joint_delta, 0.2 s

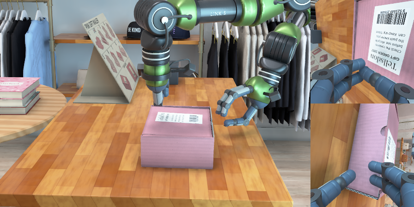R joints -84 -1 71 -15 -53 43, 224 234 60, 58 65 -49, 32 37 87, 19, tips 0 -18 145, 12 18 147, -12 18 147. L joints 47 -4 92 8 -92 -120, 358 362 136, 22 -72 -66, -19 63 -75, 0, tips 0 4 143, 12 -4 146, -12 -4 146. Torso joints 815. Base. Camera -69 1387 422, 38 -89 -27, -92 -40 0

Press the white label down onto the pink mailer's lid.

R521521454507526480501t500500500i500500500m500501500 L448478472509555544500t500501501i500500500m500500500 B500500500
